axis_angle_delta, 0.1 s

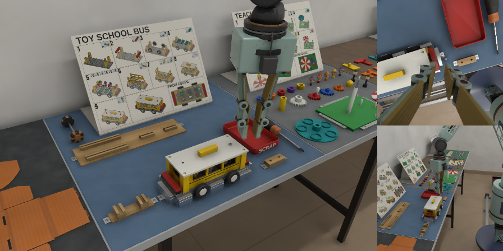R 364 -540 128, 1 0 -100, -92 40 -1, 21. Base. Camera 860 -19 579, -44 -72 -54, -86 51 2

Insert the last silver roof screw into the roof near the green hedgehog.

position: -0.9 0.2 -0.2; rotation: 0.00 0.00 1.00 19.5
base: 0.0 0.0 0.0
